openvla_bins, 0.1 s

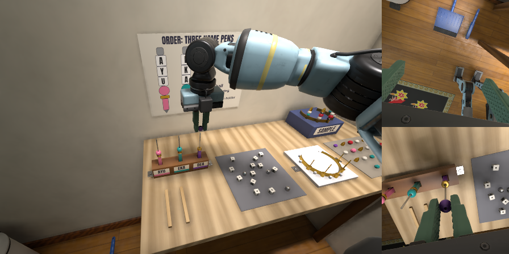R 30 -1 478, 0 81 59, 97 -13 18, 16. L -471 102 231, 0 81 59, 95 -18 25, 110. Base. Head -18 36. Camera 464, 0 -81 -59

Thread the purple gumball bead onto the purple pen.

128 131 131 128 128 128 0 128 128 128 128 128 128 255 128 128 128 128 128
